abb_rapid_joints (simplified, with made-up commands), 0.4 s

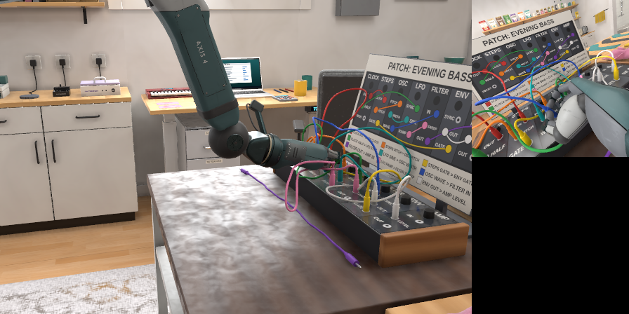R joints 19 65 95 -49 73, 730 -195 898, 83 32 -46, 36 -93 0, 0, tips 17 37 106, 22 55 108, 6 45 62. Torso joints 705. Camera -10 -821 1188, 61 75 -28, 78 -63 -1
MoveAbsJ [19.2,65.4,95.0,-49.0,72.8], v10, fine, tool0;
g_MoveTo 0.0;
Set_thumb [16.5,36.6,105.6];
Set_index [22.3,54.6,107.5];
Set_middle [6.3,44.8,62.5];
Set_torso [705.0];

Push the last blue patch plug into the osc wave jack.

MoveAbsJ [19.0,64.8,95.3,-48.6,72.9], v20, fine, tool0;
Set_thumb [18.7,46.3,100.7];
Set_index [20.9,44.6,101.2];
Set_middle [6.3,44.2,63.1];
